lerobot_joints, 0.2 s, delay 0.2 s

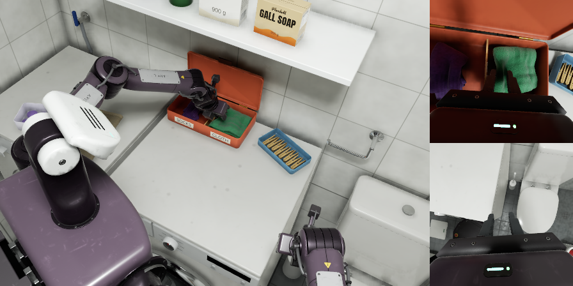R joints 107 72 -111 122 -58 -3 -77, 482 -226 161, 35 27 -90, 58 -81 -2, 32. L joints 91 34 -122 56 -37 1 -40, 735 339 57, 51 5 -86, 32 -94 13, 24. Torso joints 773. Base. Camera -32 -420 1118, 47 47 -75, 75 -66 5
{"right_j1.pos": 106.9, "right_j2.pos": 71.9, "right_j3.pos": -110.6, "right_j4.pos": 121.5, "right_j5.pos": -57.6, "right_j6.pos": -3.0, "right_j7.pos": -76.5, "right_grip.pos": 30, "left_j1.pos": 91.1, "left_j2.pos": 34.2, "left_j3.pos": -122.4, "left_j4.pos": 55.5, "left_j5.pos": -36.9, "left_j6.pos": 0.6, "left_j7.pos": -39.5, "left_grip.pos": 21, "t1.pos": 773.3, "forward.pos": 0.0, "left.pos": 0.0, "turn_left.pos": 0.0}

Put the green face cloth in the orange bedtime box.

{"right_j1.pos": 106.9, "right_j2.pos": 71.9, "right_j3.pos": -110.6, "right_j4.pos": 121.6, "right_j5.pos": -57.6, "right_j6.pos": -3.1, "right_j7.pos": -76.5, "right_grip.pos": 30, "left_j1.pos": 101.8, "left_j2.pos": 43.5, "left_j3.pos": -123.0, "left_j4.pos": 76.2, "left_j5.pos": -41.9, "left_j6.pos": -14.9, "left_j7.pos": -36.4, "left_grip.pos": 21, "t1.pos": 773.5, "forward.pos": 0.1, "left.pos": 0.0, "turn_left.pos": 0.0}
